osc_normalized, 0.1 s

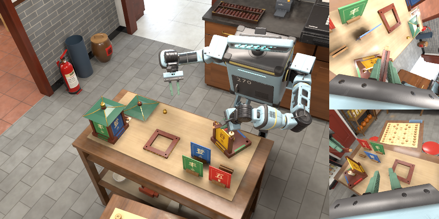R 478 -325 348, 58 40 -71, 58 -82 0, 26. L 522 -16 277, -11 -57 -82, -67 -56 48, 19. Base. Camera 1603 400 1609, -56 -41 -72, -51 86 -9

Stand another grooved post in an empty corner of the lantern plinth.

[0.000, 0.000, 0.000, 0.000, 0.000, 0.000, 0.53, -0.049, -0.002, 0.014, 0.020, 0.081, 0.073, 1.00, 0.000, 0.000, 0.000]
